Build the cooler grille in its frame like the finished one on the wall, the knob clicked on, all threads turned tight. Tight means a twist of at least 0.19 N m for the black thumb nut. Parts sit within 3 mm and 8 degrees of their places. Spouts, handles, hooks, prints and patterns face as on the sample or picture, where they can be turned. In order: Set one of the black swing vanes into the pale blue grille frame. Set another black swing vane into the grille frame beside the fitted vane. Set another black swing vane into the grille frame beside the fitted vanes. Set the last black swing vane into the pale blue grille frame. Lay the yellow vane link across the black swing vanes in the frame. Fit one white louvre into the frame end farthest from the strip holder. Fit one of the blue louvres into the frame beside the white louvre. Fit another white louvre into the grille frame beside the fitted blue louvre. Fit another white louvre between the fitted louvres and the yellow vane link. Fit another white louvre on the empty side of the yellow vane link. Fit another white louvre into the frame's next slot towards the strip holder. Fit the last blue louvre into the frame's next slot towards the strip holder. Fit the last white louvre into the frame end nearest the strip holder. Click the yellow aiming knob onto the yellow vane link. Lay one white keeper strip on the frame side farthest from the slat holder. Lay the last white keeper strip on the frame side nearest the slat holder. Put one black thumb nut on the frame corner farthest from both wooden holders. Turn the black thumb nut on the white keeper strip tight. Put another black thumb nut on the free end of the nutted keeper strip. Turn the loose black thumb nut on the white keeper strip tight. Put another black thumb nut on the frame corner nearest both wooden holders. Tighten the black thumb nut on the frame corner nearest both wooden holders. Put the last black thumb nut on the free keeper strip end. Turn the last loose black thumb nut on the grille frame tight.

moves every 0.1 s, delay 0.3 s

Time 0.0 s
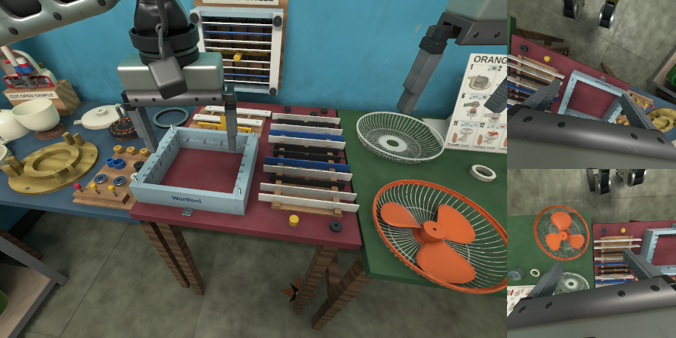C545 R561536317500600500400500497110e604479259 L474554319500600500400500497110e407515296 E498545

hold
B502500505
B508500517
B516500533
B524501548
R499501502 L498501501 B530502560
R498500501 B534502568
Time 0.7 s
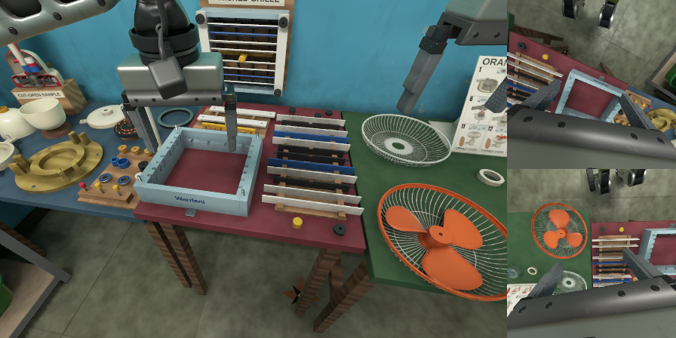C545 R561536318500600500400500497110e604479257 L474554319500600500400500497110e408516297 E498545

B535502571
B534502569
R500500500 B531502564
B526502554
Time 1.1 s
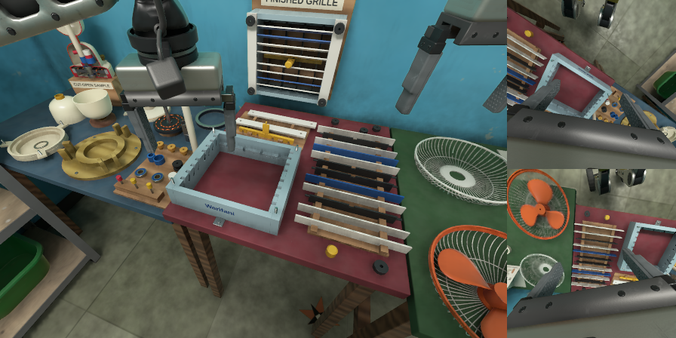C545 R561536318500600500400500497110e605479254 L474554319500600500400500497110e409516297 E498545

B520501541
B512500525
R502500498 L502499499 B506500507
B507500489
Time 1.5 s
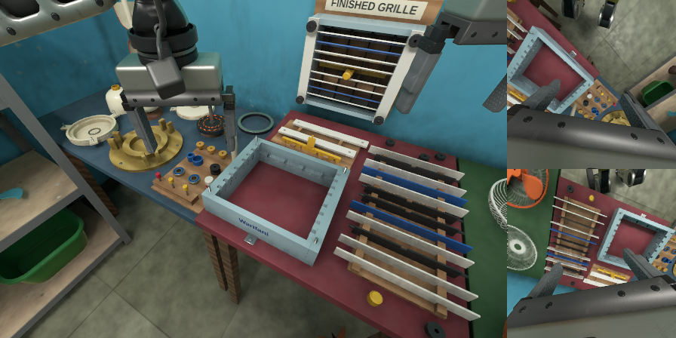C545 R561536318500600500400500497110e604479256 L474554318500600500400500497110e408516296 E498545

B515500471
R501500501 L501501502 B525499455
B533498442
B539498434
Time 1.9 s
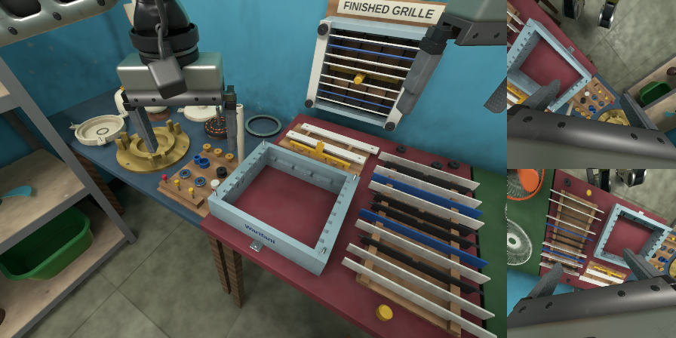C545 R561536318500600500400500497110e603479260 L474554319500600500400500497110e406516295 E498545

R501501500 L501500500 B540498432
B538498435
B533498442
R501499499 B526498454
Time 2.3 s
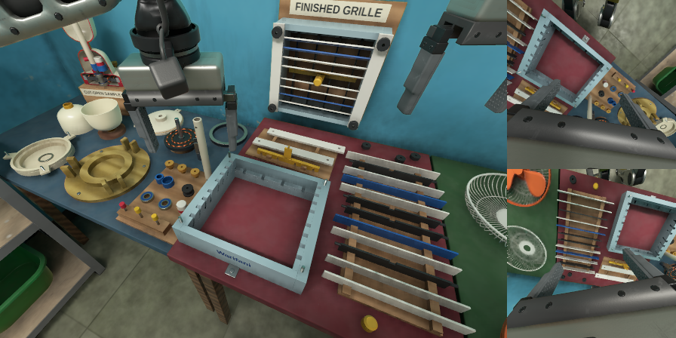C545 R561536317500600500400500497110e603479260 L474554319500600500400500497110e406516292 E498545

R500499499 B517499470
R499499499 B507500487
R498499499 L498499499
hold
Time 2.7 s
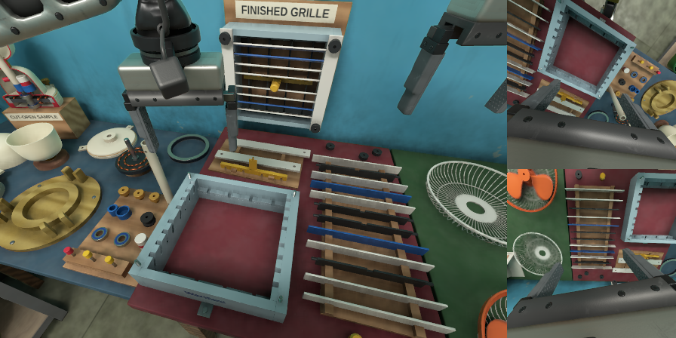C545 R562536317500600500400500497110e603479259 L474554319500600500400500497110e406515294 E498545

hold
hold
hold
R500500500 L500500499
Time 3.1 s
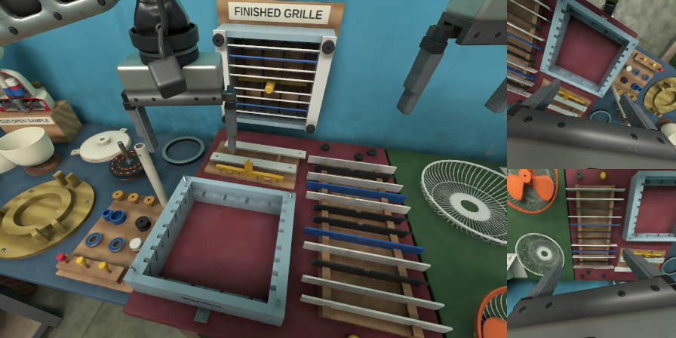C545 R561536317500600500400500497110e604479259 L474554319500600500400500497110e407516297 E498545

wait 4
R500505500e500505500 L500505500e500505500
R500512500e500512500 L500512500e500512500
R500517500e500517500 L500517500e500517500
R500514500e500515500 L500515500e500515500
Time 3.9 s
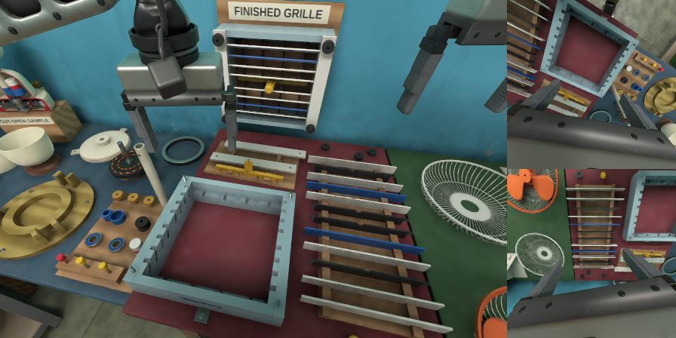C545 R561536317500600500400500497110e604479259 L474554319500600500400500497110e407515296 E498545

R500507500e500508500
hold
R500500500
hold
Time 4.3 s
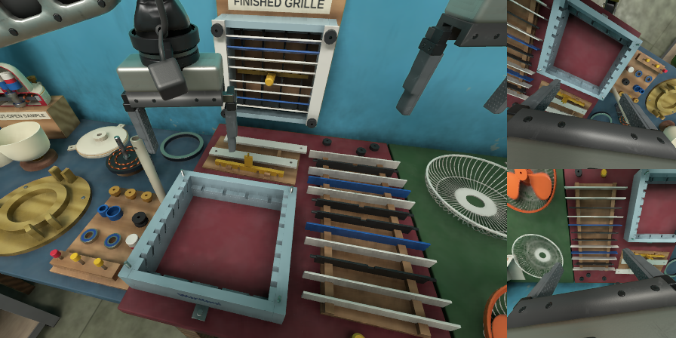C545 R561537317500600500400500497110e604479259 L474554318500600500400500497110e407516296 E498545

hold
E499501
E487514
E467535
E453551
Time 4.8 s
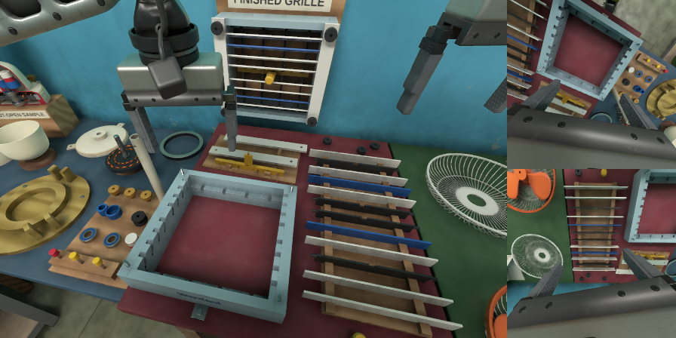C545 R561536317500600500400500497110e604479259 L474554318500600500400500497110e407516296 E498545

E456548
hold
hold
hold
